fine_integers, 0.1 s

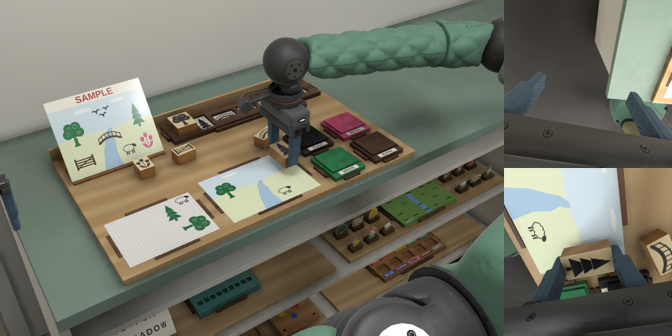R 650 60 59, 0 0 -100, 99 13 0, 59. L 553 647 149, 0 0 -100, 0 -100 0, 110. Base. Camera -178 513 719, 73 -33 -60, -42 -91 -1
65043,5977,5928,20655,23654,-17,5880,55307,64690,14878,31410,28,-33,11000,0,0,0

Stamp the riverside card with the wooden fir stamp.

65063,6107,4290,20661,23660,31,4899,55275,64626,14937,31408,23,-32,11000,1,0,1
